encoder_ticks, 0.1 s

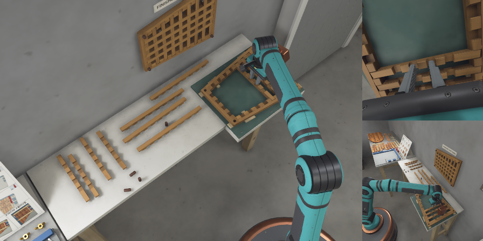R joints 35 17 83 0 79 62, 699 -437 47, 1 0 -100, 99 -12 1, 28. Camera 268 433 1419, 33 -32 -89, -70 -71 -1
2441,2246,2998,2052,2941,2758,28

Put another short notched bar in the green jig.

2422,2235,2971,2052,2981,2778,31
